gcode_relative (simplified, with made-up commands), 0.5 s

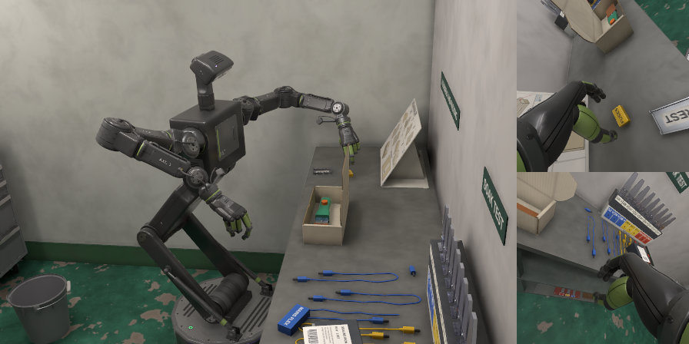R 362 -420 144, 7 3 -100, 100 -2 7, 30, tips 15 24 124, 24 69 126, 7 69 125, -10 40 66, -22 39 60. L 453 413 81, 11 7 -99, -51 86 0, 70, tips 15 -4 124, 24 -89 125, 7 -89 125, -10 -41 66, -21 -39 60. Base. Camera 1132 -1673 992, -44 81 -40, 89 45 -7

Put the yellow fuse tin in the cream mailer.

T1 G91 G1 X0.0 Y0.0 Z0.0 A0.0 B0.0 C0.0 S29.7
T2 G91 G1 X0.6 Y-1.2 Z-48.6 A0.0 B0.1 C1.4 S70.2
